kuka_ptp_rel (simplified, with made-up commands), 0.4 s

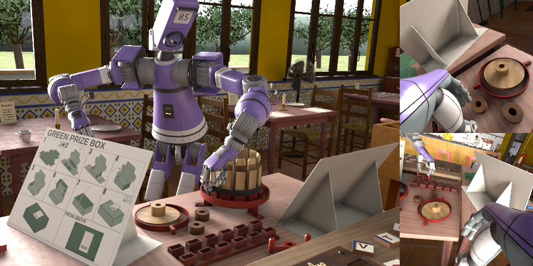R joints 82 63 -67 113 86 -51 16, 462 -140 224, -20 28 -94, 82 57 0, 34, tips 15 22 124, 23 71 125, 7 71 125, -10 41 66. L joints 105 57 -100 58 124 -58 -51, 552 381 161, -20 -1 -98, -73 67 14, 34, tips 14 -22 124, 23 -71 126, 6 -71 125, -10 -40 66. Torso joints 454. Base. Camera 1763 714 616, -93 -30 -22, -31 95 3

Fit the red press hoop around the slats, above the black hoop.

R: PTP_REL {A1 0.07, A2 -0.04, A3 -0.03, A4 0.26, A5 -0.30, A6 -0.07, A7 0.40}
L: PTP_REL {A1 -0.07, A2 0.14, A3 0.06, A4 -0.01, A5 0.11, A6 -0.03, A7 -0.20}
L: GRIP(34.3)
SET_base({forward 32.1, left -39.6, turn_left -5.19})
